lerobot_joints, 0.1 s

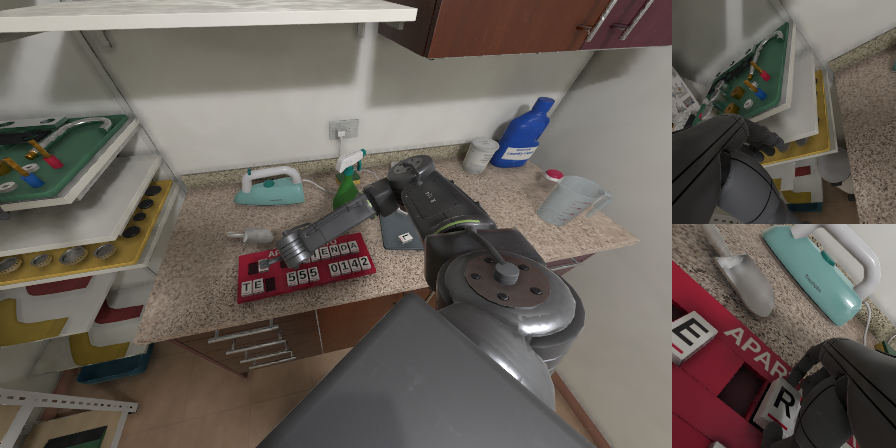R joints 71 48 -106 112 28 -77 110, 486 -210 936, 0 0 -100, 89 -45 0, 22, tips 14 15 91, 14 63 92, 5 37 53, -9 36 47, -18 35 43. L joints 132 43 -115 105 88 -68 62, 547 165 1296, 0 0 -100, -100 0 0, 81, tips 13 10 103, 18 -89 104, 3 -90 105, -11 -90 102, -24 -88 86. Torso joints 856. Base. Head -41 48. Camera 113 -52 1524, 50 -44 -75, -66 -75 0
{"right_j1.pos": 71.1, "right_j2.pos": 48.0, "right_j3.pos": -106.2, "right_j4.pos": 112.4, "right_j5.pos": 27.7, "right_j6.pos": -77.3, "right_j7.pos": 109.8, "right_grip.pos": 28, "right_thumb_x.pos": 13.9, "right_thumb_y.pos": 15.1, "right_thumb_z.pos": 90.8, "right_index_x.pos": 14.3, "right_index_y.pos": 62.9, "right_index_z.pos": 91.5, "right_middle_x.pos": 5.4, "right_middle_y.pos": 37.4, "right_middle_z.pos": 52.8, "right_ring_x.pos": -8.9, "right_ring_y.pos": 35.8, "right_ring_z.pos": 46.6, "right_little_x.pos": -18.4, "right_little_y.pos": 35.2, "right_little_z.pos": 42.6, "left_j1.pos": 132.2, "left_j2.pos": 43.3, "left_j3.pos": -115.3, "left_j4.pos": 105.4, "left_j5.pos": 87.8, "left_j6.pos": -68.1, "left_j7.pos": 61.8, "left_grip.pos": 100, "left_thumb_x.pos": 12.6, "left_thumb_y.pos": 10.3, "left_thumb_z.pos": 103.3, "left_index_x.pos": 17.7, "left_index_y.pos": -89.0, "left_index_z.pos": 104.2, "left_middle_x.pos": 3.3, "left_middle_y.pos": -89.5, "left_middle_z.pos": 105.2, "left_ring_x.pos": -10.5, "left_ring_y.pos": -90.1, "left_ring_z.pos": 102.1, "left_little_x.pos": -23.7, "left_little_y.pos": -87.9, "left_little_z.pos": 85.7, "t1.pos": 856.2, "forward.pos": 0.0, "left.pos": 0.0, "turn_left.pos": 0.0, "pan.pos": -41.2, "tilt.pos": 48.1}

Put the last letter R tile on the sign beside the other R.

{"right_j1.pos": 70.0, "right_j2.pos": 47.3, "right_j3.pos": -106.4, "right_j4.pos": 111.1, "right_j5.pos": 26.4, "right_j6.pos": -77.2, "right_j7.pos": 110.7, "right_grip.pos": 9, "right_thumb_x.pos": 14.5, "right_thumb_y.pos": 30.6, "right_thumb_z.pos": 86.1, "right_index_x.pos": 16.2, "right_index_y.pos": 47.2, "right_index_z.pos": 85.7, "right_middle_x.pos": 5.4, "right_middle_y.pos": 36.9, "right_middle_z.pos": 53.4, "right_ring_x.pos": -9.1, "right_ring_y.pos": 36.0, "right_ring_z.pos": 46.3, "right_little_x.pos": -18.0, "right_little_y.pos": 35.1, "right_little_z.pos": 42.7, "left_j1.pos": 132.2, "left_j2.pos": 43.3, "left_j3.pos": -115.3, "left_j4.pos": 105.4, "left_j5.pos": 87.8, "left_j6.pos": -68.1, "left_j7.pos": 61.8, "left_grip.pos": 100, "left_thumb_x.pos": 12.6, "left_thumb_y.pos": 10.3, "left_thumb_z.pos": 103.3, "left_index_x.pos": 17.7, "left_index_y.pos": -89.0, "left_index_z.pos": 104.3, "left_middle_x.pos": 3.3, "left_middle_y.pos": -89.5, "left_middle_z.pos": 105.2, "left_ring_x.pos": -10.5, "left_ring_y.pos": -90.1, "left_ring_z.pos": 102.1, "left_little_x.pos": -23.7, "left_little_y.pos": -87.9, "left_little_z.pos": 85.7, "t1.pos": 856.2, "forward.pos": -0.1, "left.pos": -0.1, "turn_left.pos": 0.0, "pan.pos": -41.1, "tilt.pos": 48.1}
